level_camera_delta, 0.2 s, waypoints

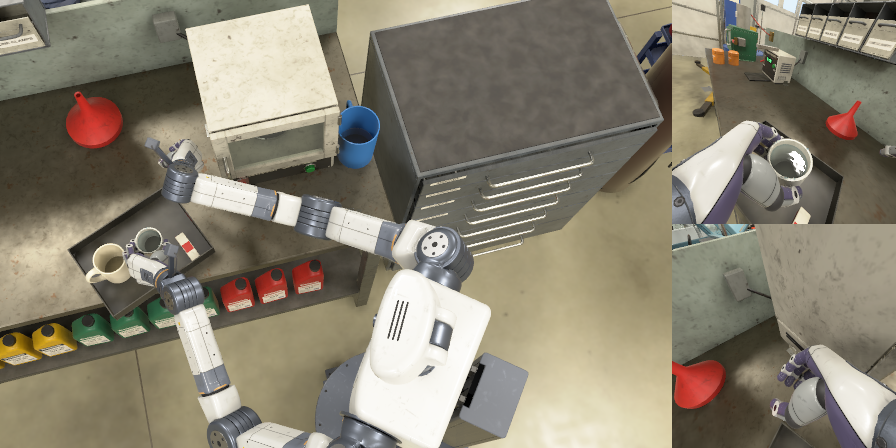R -368 1625 767, -61 75 26, 58 20 79, 26, tips 15 26 124, 21 68 125, 4 67 125, -13 68 122, -27 70 109. L -397 1641 542, -2 64 76, 100 0 3, 51, tips 15 -12 124, 22 -78 126, 4 -78 126, -12 -72 122, -28 -73 109. Base. Camera 1794, 3 94 34, 100 -3 0

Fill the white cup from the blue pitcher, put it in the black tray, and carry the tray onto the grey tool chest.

R500500500t500500500i500500500r500500500l500500500 L500525511500500500485t501478497i499513498m500510498r501503499l500500500 B500500500
